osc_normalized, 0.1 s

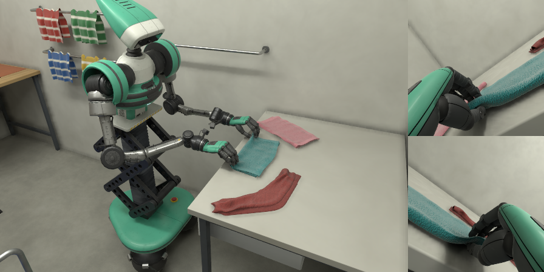R 570 -57 222, 70 0 -71, 71 0 70, 7, tips 14 37 124, 21 59 126, 4 59 125, -13 59 122, -27 59 109. L 571 178 222, 71 0 -71, -71 0 -71, 8, tips 16 -36 124, 21 -60 125, 4 -59 125, -13 -59 121, -27 -60 109. Base. Camera 1004 -1056 976, -43 75 -50, 88 48 -4

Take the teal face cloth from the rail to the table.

[-0.003, 0.000, 0.005, 0.000, 0.000, 0.000, 0.59, 0.001, -0.007, -0.001, -0.001, 0.011, 0.000, 0.000, 0.008, 0.000, -0.002, 0.008, 0.000, 0.001, 0.011, 0.000, -0.004, 0.000, 0.005, 0.000, 0.000, 0.000, 0.58, 0.000, 0.000, 0.000, 0.000, 0.000, 0.000, 0.000, 0.000, 0.000, 0.000, -0.015, 0.000, 0.001, -0.010, 0.000, 0.000, 0.000, 0.000]
